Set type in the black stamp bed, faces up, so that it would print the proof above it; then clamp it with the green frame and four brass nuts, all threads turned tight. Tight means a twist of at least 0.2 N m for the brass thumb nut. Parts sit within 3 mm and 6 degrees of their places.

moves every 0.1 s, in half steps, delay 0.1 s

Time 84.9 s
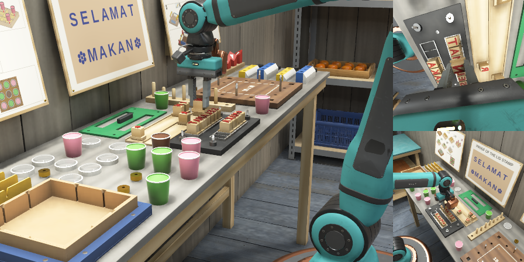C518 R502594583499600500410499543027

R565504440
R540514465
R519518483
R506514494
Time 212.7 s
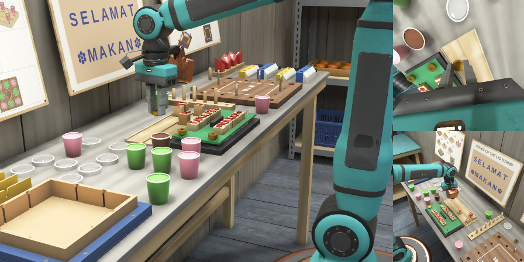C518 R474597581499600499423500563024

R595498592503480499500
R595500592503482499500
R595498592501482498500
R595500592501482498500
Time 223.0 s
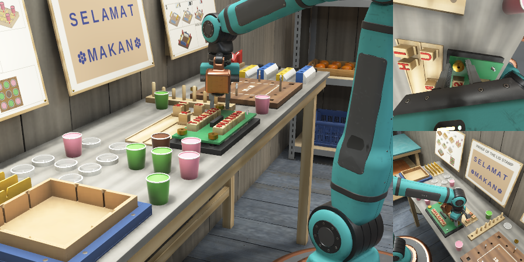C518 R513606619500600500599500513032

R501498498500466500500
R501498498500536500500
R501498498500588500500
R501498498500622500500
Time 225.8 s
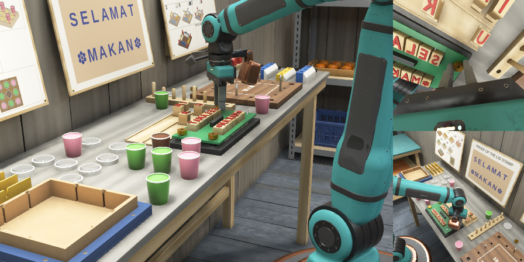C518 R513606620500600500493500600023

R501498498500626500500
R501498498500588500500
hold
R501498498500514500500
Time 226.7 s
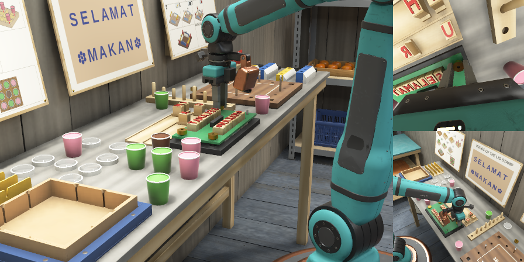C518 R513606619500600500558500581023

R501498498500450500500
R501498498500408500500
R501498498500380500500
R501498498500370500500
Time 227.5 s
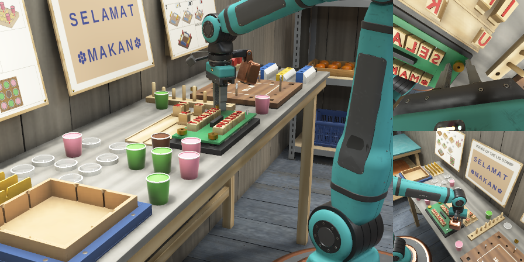C518 R513606619500600500449500586033

R501498498500366500500
R501498498502366501500
R503498499502366501500
R503498499502366501500
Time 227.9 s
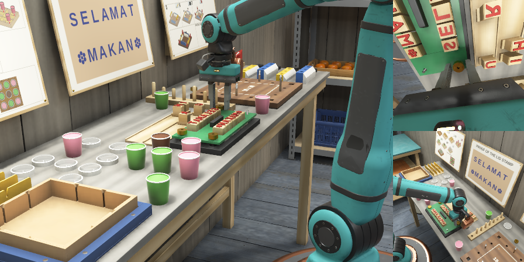C518 R513606619500600500402500521033

R501498498500366500500
R501496498500368500500
R501498498500368500500
R501498498500366500500
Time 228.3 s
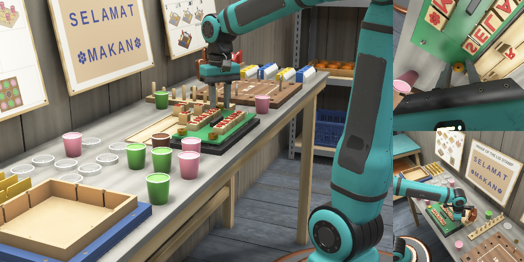C518 R513606619500600500418500443033

R501498498500366500500
R501498498500366500500
R503498499499366502500
R503498499500366500500
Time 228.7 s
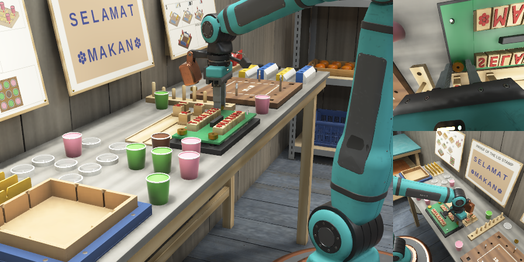C518 R513606619501600500486500401033

R503498499500366500500
R501498498500366500500
R501498498498366499500
R500498500498366499500
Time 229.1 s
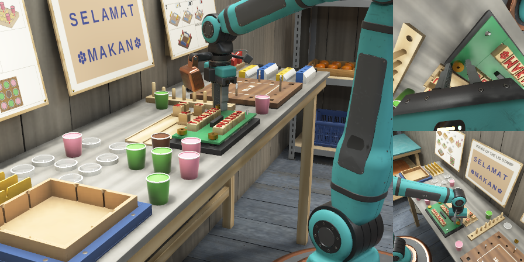C518 R513606619500600500563500422033

R500498500500368500500
R501498498500368500500
R501496498500366500500
R501498498500374500482
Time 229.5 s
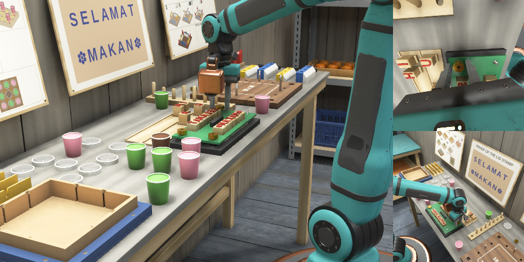C518 R513606619500600500600500493033

R501498498500414500500
R501498498500466500500
R501498498500536500500
R501498498500588500500
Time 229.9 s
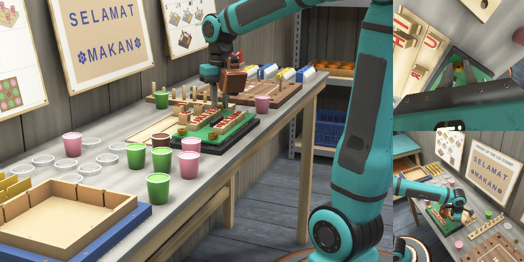C518 R513606619500600500593500537024

R501498498500622500500
R501498498500632500500
R501498498500634500500
R501498498500634500500
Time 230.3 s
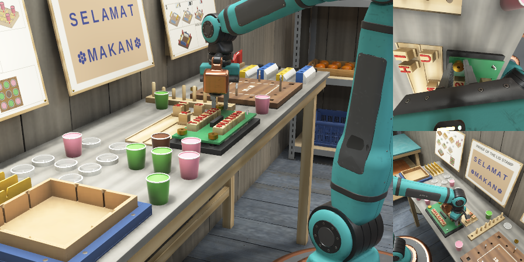C518 R513606619500600500594500467023

R501498498500634500500
R501498498500634500500
R501498498500634500500
R501498498500634500500
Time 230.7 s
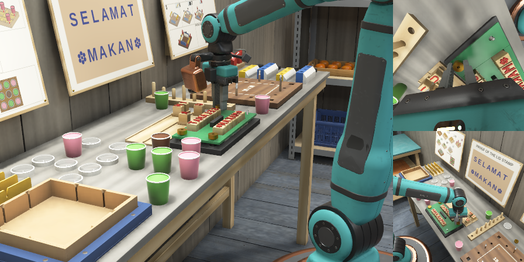C518 R513606619500600500540500409023

R501498498500634500500
R501498498500634500500
R501498498500634500500
R501498498500632500500
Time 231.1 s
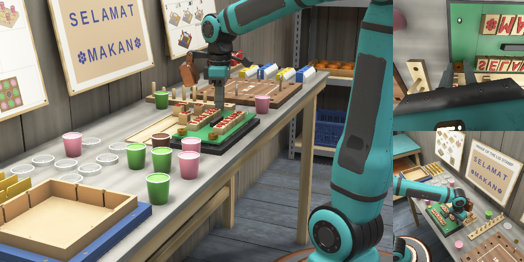C518 R513606620500600500461500408023

R501498498500632500500
R501498498500634500500
R501498498500634500500
R501498498500634500500
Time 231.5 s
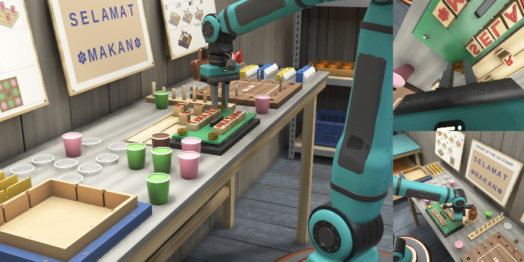C518 R513606620500600500406500466023

R501498498500634500500
R501498498500634500500
R501498498500634500500
R501498498500634500500
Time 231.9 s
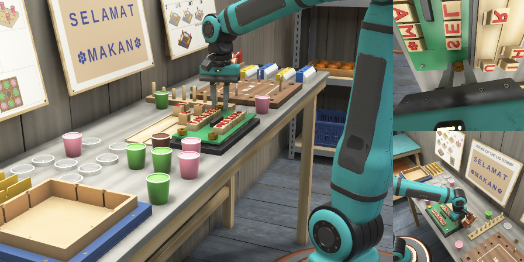C518 R513606620500600500411500545023

R501498498500634500500
R501498498500634500500
R501498498500634500500
R501498498500634500500
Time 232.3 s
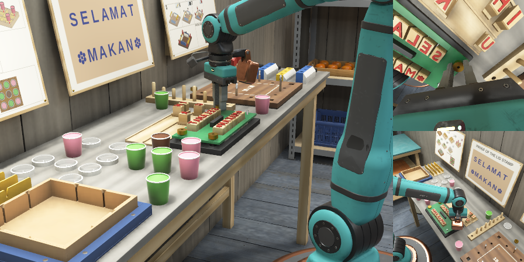C518 R513606620500600500472500596023

R501498498500634500500
R501498498500626500500
R501498498500588500500
R501498498500544500500
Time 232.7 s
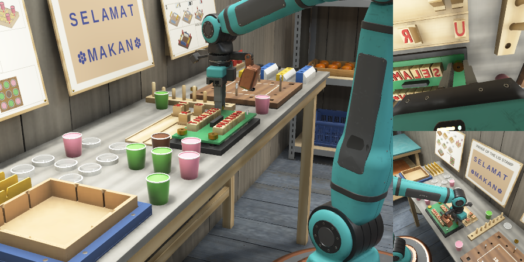C518 R513606619500600500549500587023

hold
hold
hold
R501498498500498500510
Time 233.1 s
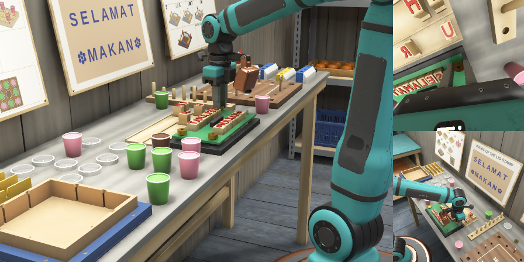C518 R513606619500600500558500581023

R501498498500490500500
R501498498500452500500
R501498498500408500500
R501498498500378500500
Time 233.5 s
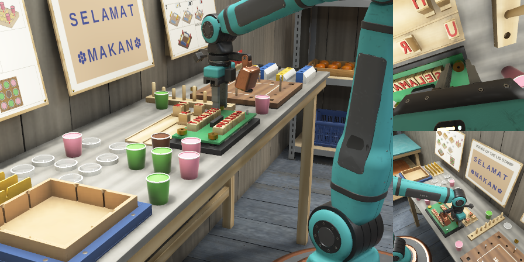C518 R513606619500600500536500593033

R501498498500368500500
R501498498500368500500
R501498498500366500500
R501498498500366500500
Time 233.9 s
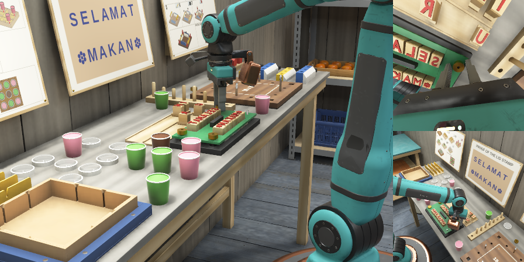C518 R513606619500600500458500591033

R501498498500366500500
R501498498502366501500
R503496499502366501500
R503496499500366500500
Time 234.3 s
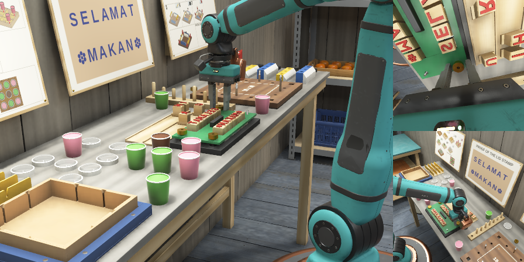C518 R513606619500600500405500531033

R501498498500366500500
R501498498500366500500
R501498498499366502500
R503498499499368502500
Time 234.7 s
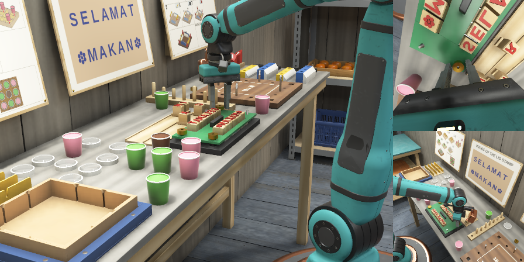C518 R513606619500600500413500451033

R501498498500368500500
R501498498500366500500
R501498498500366500500
R503498499500366500500
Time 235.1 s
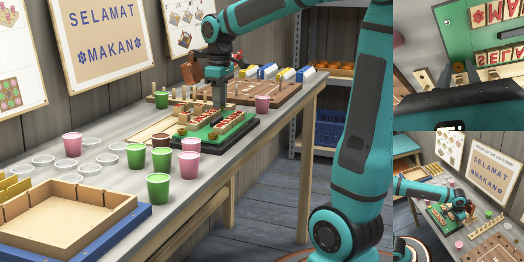C518 R513606619501600500476500403033

R503498499500366500500
R501498498500366500500
R501498498500366500500
R501498498500366500500
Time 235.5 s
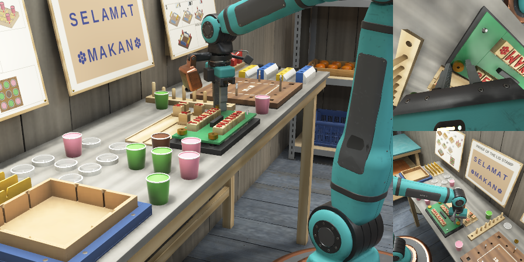C518 R513606619500600500555500416033

R501498498498366499500
R501498498498366499500
R500498500498368499500
R501498498500368500500
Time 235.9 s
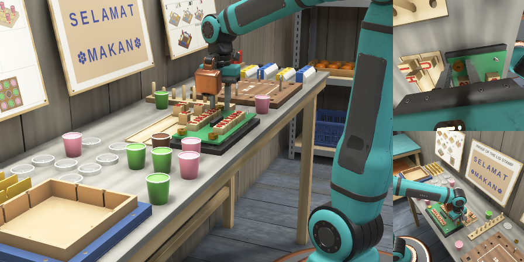C518 R513606619500600500599500483033

R501498498500374500481
R501498498500414500500
R503498499500466500500
R501498498500536500500
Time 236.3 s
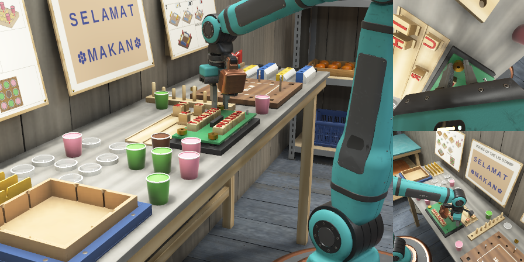C518 R513606619500600500592500538024

R501498498500588500500
R501498498500622500500
R501498498500632500500
R501498498500634500500
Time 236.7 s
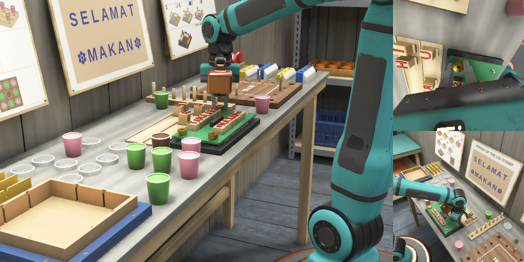C518 R513606619500600500597500477023

R501498498500634500500
R501498498500634500500
R501498498500634500500
R503498499500634500500
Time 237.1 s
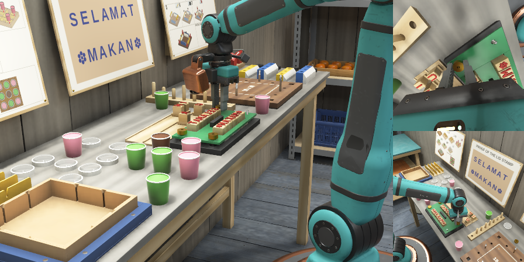C518 R513606619500600500550500413023

R503498499500634500500
R503498499500634500500
R501498498500634500500
R502498497500634500500
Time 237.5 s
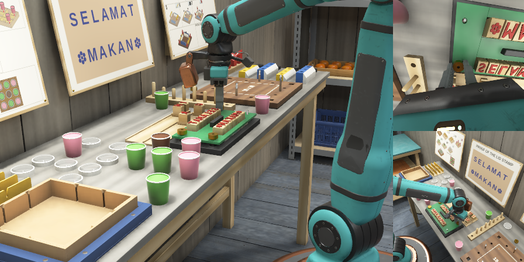C518 R513606620500600500470500405023

R502498497500632500500
R502498497500632500500
R502498497500634500500
R502498497500634500500
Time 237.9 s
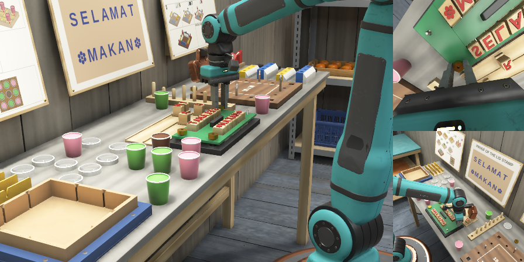C518 R513606620500600500410500456023

R502498497500634500500
R502498497500634500500
R502498497500634500500
R502498497500634500500
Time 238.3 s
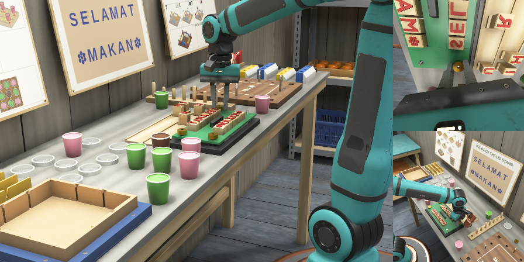C518 R513606620500600500407500536023

R501498498500634500500
R501498498500634500500
R499498497500634500500
R499498497500634500500
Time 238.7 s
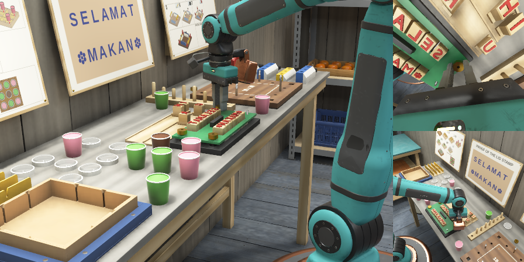C518 R513606620500600500463500593023

R499498497500634500500
R501498498499634502500
R501498498499626502500
R501498498499588502500
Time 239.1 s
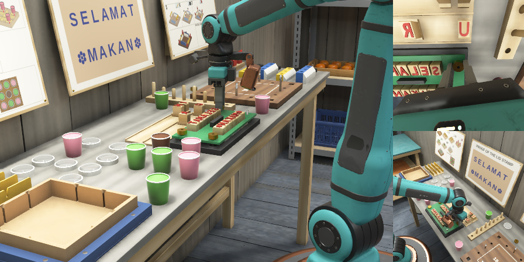C518 R513606619500600500542500591023

R501498498500544500500
hold
hold
hold
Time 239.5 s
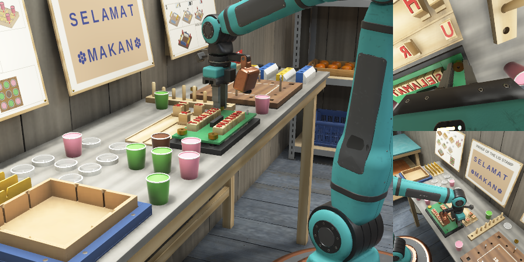C518 R513606619500600500558500581023

R501498498500498500510
R501498498500488500500
R501498498500452500500
R501498498500410500500
R501498498500380500500
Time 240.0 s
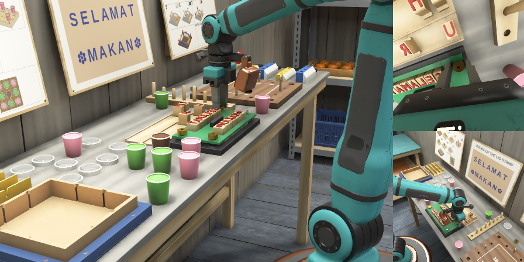C518 R513606619500600500544500590033

R501498498500368500500
R501496498500366500500
R501496498500366500500
R501498498500366500500
